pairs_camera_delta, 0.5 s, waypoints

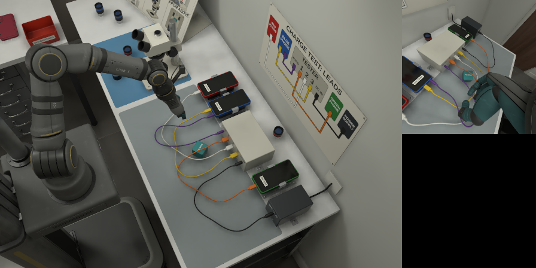R -73 -92 1345, 7 -1 100, 38 92 -2, 6, tips 15 26 91, 15 53 92, 6 36 62. Base. Camera 1300, 0 -50 -87

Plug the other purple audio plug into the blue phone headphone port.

done
